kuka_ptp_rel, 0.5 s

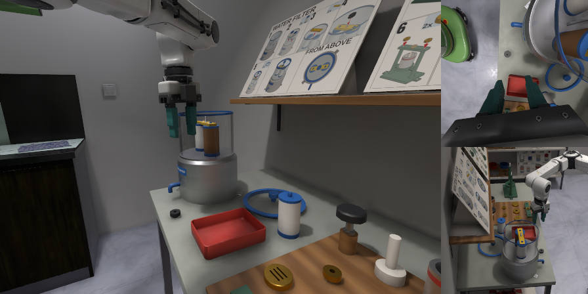R joints 70 80 -93 107 -101 90 -63, 734 -108 242, 0 0 -100, 98 18 0, 42. Torso joints 519. Camera 522 -630 321, 52 83 -22, 84 -53 -3

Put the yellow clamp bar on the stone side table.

PTP_REL {A1 -11.40, A2 4.94, A3 7.02, A4 -9.08, A5 5.65, A6 4.59, A7 11.27}
